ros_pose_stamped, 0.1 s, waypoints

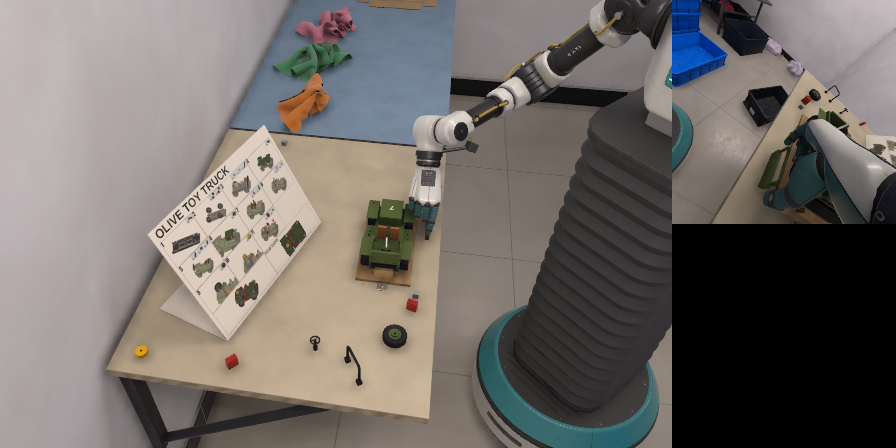R 380 -335 829, 0 0 -100, 69 73 0, 51, tips 15 2 125, 15 92 126, 6 44 75, -10 41 66, -22 39 59. Base. Camera 1208 413 1877, -42 -58 -70, -81 59 -1
pose: {position: {x: 0.3805, y: -0.3345, z: 0.8290}, orientation: {x: -0.369, y: -0.930, z: 0.000, w: 0.001}}
gripper: {position: 0.0512}
thumb: {thumb_x: 0.0147, thumb_y: 0.0018, thumb_z: 0.1247}
index: {index_x: 0.0149, index_y: 0.0919, index_z: 0.1255}
middle: {middle_x: 0.0057, middle_y: 0.0441, middle_z: 0.0746}
ring: {ring_x: -0.0099, ring_y: 0.0408, ring_z: 0.0657}
little: {little_x: -0.0216, little_y: 0.0394, little_z: 0.0595}
base: {forward: 0.0000, left: 0.0000, turn_left: 0.000}

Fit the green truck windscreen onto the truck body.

pose: {position: {x: 0.3803, y: -0.3344, z: 0.8298}, orientation: {x: -0.365, y: -0.931, z: 0.001, w: 0.001}}
gripper: {position: 0.0427}
thumb: {thumb_x: 0.0146, thumb_y: 0.0071, thumb_z: 0.1247}
index: {index_x: 0.0150, index_y: 0.0846, index_z: 0.1255}
middle: {middle_x: 0.0057, middle_y: 0.0440, middle_z: 0.0746}
little: {little_x: -0.0217, little_y: 0.0396, little_z: 0.0590}
base: {forward: -0.0001, left: 0.0001, turn_left: -0.001}
